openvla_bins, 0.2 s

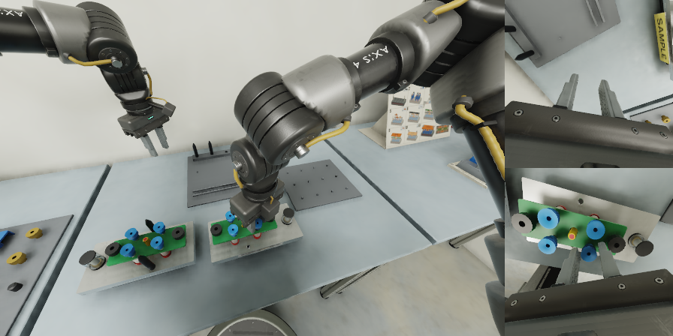R 12 132 409, 0 73 68, 74 -46 49, 30. L -289 -61 522, 0 73 68, -41 62 -66, 34. Base. Head 1 43. Camera 1352, 0 -73 -68

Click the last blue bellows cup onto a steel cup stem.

128 128 127 128 128 128 84 128 127 128 128 127 127 79 128 128 128 128 128
